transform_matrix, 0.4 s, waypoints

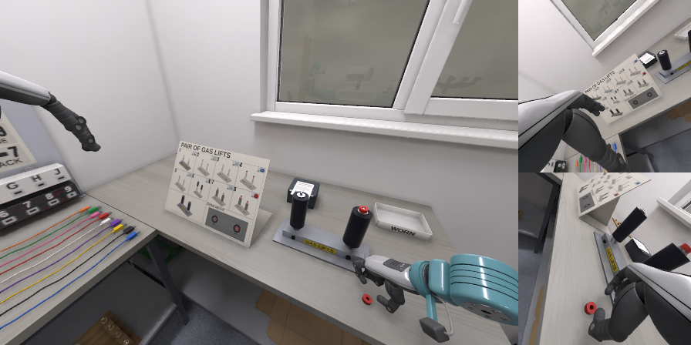R 503 -204 35, 0 0 -100, 83 56 0, 18, tips 17 24 107, 17 69 108, 6 45 64. L 380 364 398, 0 0 -100, -100 0 0, 96, tips 15 12 123, 21 -106 124, 4 -106 125. Base. Head 12 29. Camera 219 19 500, 86 18 -48, 21 -98 0
right matrix: -0.563 0.826 0.001 0.503 0.826 0.563 0.000 -0.204 0.000 0.001 -1.000 0.035; gripper: 0.018; thumb: 0.017 0.024 0.107; index: 0.017 0.069 0.108; middle: 0.006 0.045 0.064
left matrix: 0.000 -1.000 0.000 0.380 -1.000 0.000 0.000 0.364 0.000 0.000 -1.000 0.398; gripper: 0.096; thumb: 0.015 0.012 0.123; index: 0.021 -0.106 0.124; middle: 0.004 -0.106 0.125
base: 0.000 0.000 0.000
head: 0.207 0.504

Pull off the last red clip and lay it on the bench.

right matrix: -0.205 0.979 0.003 0.554 0.979 0.205 0.003 -0.197 0.002 0.003 -1.000 0.193; gripper: 0.023; thumb: 0.017 0.021 0.107; index: 0.017 0.073 0.108; middle: 0.006 0.043 0.073
left matrix: -0.001 -1.000 0.000 0.380 -1.000 0.001 -0.001 0.364 0.001 0.000 -1.000 0.398
